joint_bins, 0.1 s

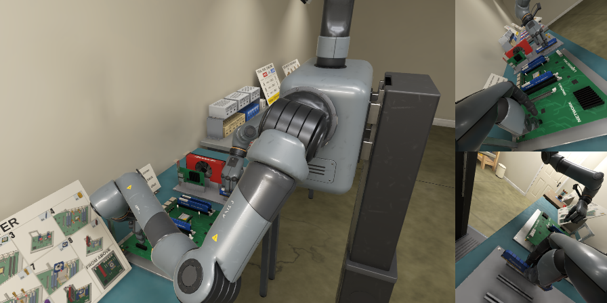R joints 13 77 -51 125 88 -40 -54, 360 -205 47, 0 0 -100, 5 100 0, 0, tips 17 39 123, 24 56 125, 6 55 125, -13 40 60. L joints 12 40 -25 106 69 -72 -48, 493 168 77, -1 0 -100, -21 98 0, 0, tips 17 -36 124, 24 -56 125, 6 -44 75, -13 -40 67. Torso joints 781. Base. Camera -33 741 702, 37 -83 -43, -91 -41 0

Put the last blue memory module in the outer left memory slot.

128 128 128 128 128 128 128 0 128 128 128 128 128 128 128 128 128 128 128 128 128 128 128 128 128 128 128 0 128 128 128 128 128 128 128 128 128 128 128 128 128 128 128 128
